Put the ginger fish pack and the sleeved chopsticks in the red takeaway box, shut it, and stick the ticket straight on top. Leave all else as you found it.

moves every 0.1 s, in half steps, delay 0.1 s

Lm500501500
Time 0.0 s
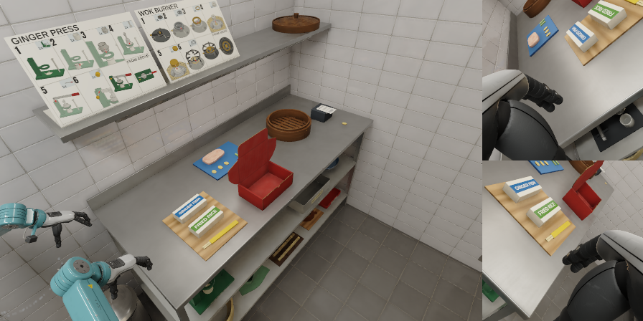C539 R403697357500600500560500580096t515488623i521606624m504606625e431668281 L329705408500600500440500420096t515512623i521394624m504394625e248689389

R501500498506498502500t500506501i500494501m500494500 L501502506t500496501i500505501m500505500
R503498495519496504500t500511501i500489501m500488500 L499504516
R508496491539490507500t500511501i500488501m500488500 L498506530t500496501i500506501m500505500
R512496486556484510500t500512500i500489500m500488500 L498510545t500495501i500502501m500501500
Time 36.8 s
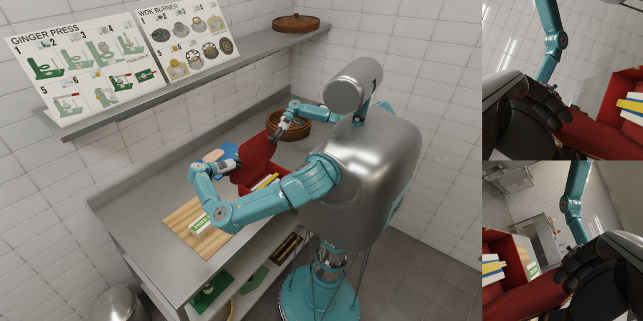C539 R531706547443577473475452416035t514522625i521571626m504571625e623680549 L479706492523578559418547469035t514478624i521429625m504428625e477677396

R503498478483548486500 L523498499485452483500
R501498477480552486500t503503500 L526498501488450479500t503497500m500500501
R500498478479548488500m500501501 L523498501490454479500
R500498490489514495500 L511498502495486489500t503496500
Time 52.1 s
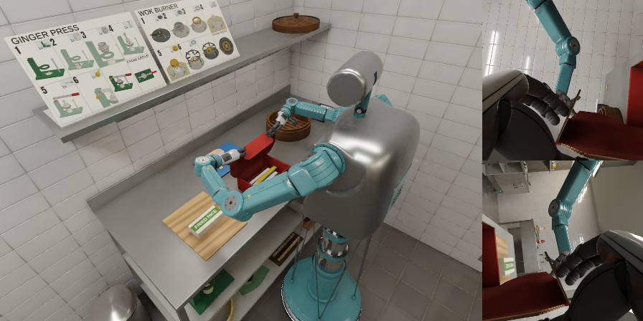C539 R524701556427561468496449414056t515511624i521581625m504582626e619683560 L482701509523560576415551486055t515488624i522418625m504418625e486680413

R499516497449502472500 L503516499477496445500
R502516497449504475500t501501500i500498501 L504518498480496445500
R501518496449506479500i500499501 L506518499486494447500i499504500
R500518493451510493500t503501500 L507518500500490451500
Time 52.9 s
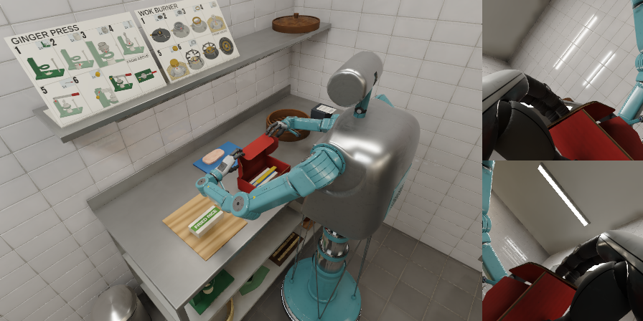C539 R526705553432536436483407466057t512511624i522582626m504585625e611691552 L486705508555536575468592479057t511489624i521419625m504415626e494689420

R523522467513498533500t505500501 L536524483530502516500t507499500i499502500m500505499
R529520464527496531500t504500501m500495500 L540522477527504531500m500506499
R530522463534494528500m500494500 L541522475526506537500m500507499
R529526464537492528500i500501500 L539526478523508537500t504498500i500502500m500508499
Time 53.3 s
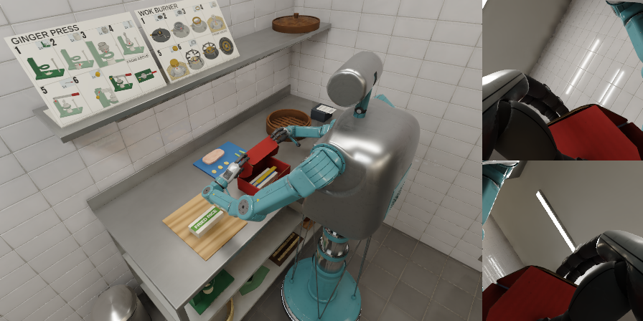C539 R530708547425522437505408462057t516511624i521581625m504585625e612695548 L492708504553523582461592500058t515489624i521419625m504415625e498693420

R526528469535492524500 L536528479520510535500
R520522475528492516500 L529524486512508528500t503496500i500501500
R512516482519494511500t501501500i500499500m500497500 L522516493506506519500t503495500m500507500
Rt500505500i500496500m500498500 L513510499503504509500i501500500
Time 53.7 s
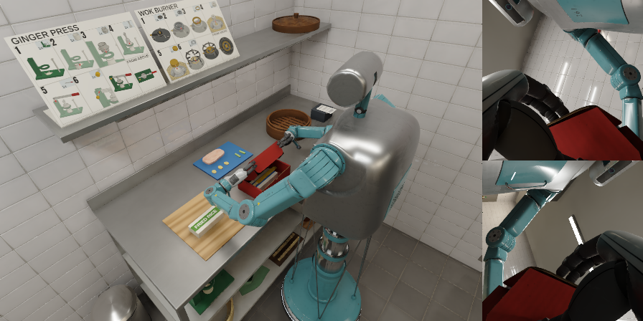C539 R536713542425524439521421443058t516509625i521582625m504583625e617696548 L498712499551524582440579515058t517491624i521420625m504417625e498694416

R499506494503498502500t500511499i500494500m500498500 Lt501494500i501499500m501507500
Rt500514499i500493500m500496500 Lt500493500
Rt500512499i500495500m500497500 Li500499500
Rt500508500m500496500 Li500499500
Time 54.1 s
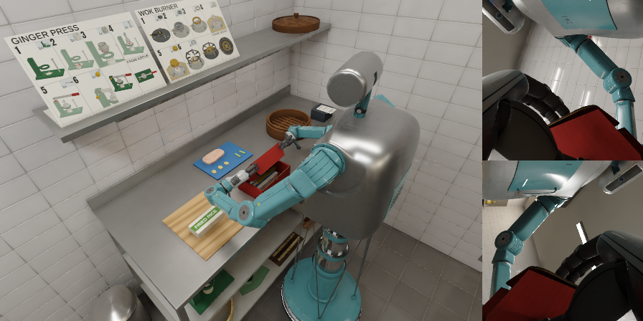C539 R537714541425525439524424440054t516512624i521578625m504582625e617696548 L499713498552525582437576517057t518491624i521419625m504418625e498694415

Rt500504500i500498500m500497500 Lt499492500m500506500
Rt500502500i500499500
Rt500501500m500498500 Lt498492500
Rt499500500i500500499 Lt498492500
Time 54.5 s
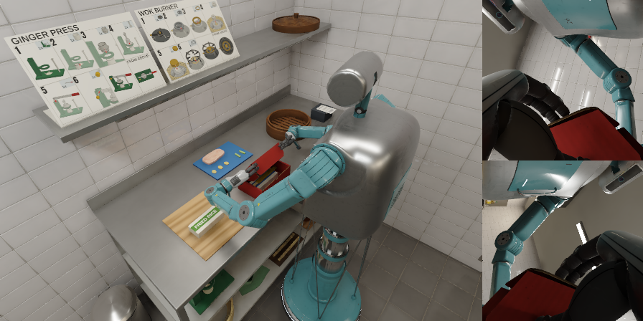C539 R537714541425525439524424440051t516514624i521577625m504582625e617696548 L499713498552525582437576517056t517490625i521419625m504418625e498694415

hold
Rt500499500m500499500
Rt501500500i500500501 L504502505m500505499
R497500498504502501500 L504502505501500503500t499497499i500497500m500502499
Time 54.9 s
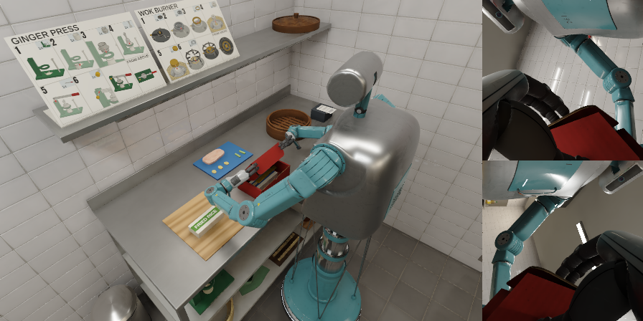C539 R537714541425525439524424440053t514513624i521578625m504582625e617696548 L499713498552525582437576516054t516488625i521419625m504419626e498694415

R497498498512504501500t501499500i500502500m499500500 L502500504500496510500
R497494498520508502500t500498500i500504500m500501500 L501494503500492522500t499498500m500502500
R498490499537512503500t500497500i500504500m500502500e548502504 L497488501498486538500t499499500m501502500
R499486502549514507500i500503500 L496486499500486549500m501502500e493490439
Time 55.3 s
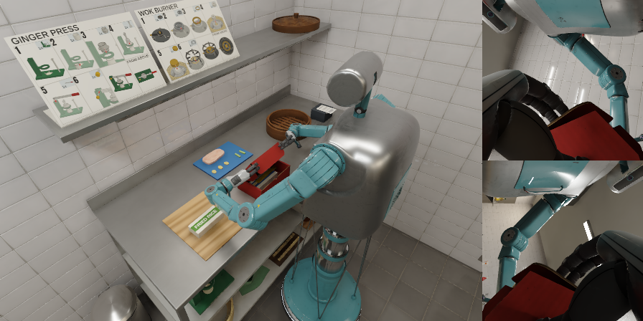C539 R537713541423529443522429433056t515511624i521582625m504583625e621696549 L499713498547529583431571514056t516488624i521416625m504417625e498694412

R499484502552508519500 L497486498513492552500t499501500m501501500
R499486502550500530500i500501500 L497486501523502552500t500503500
R496488502547492534500 L498488503527508553500t500504500
R494488498543484532500 L498488506525516549500i500502500m500498500
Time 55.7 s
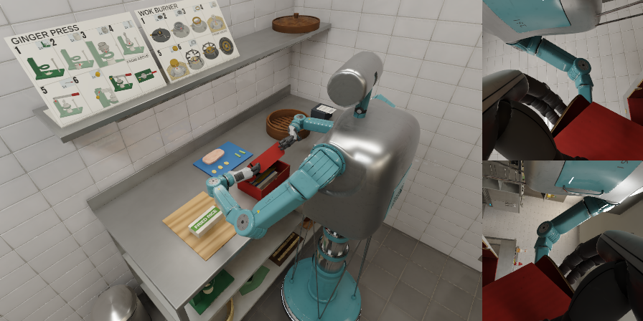C539 R536710541416536460524460412061t515509624i521585625m504584625e630695550 L498710498530536588410541514057t515488624i521414625m505418625e496692402

R489490498537468523500i501499500 L500490510519530540500
R488496497526458511500i501498500 L503498514509542526500m499498500
R486510495505458493500 L503512514492542502500i500502500
R491522492489466480500t500504500i500499500m500496500 L508522510482534488500t501496500i500501500m500504500
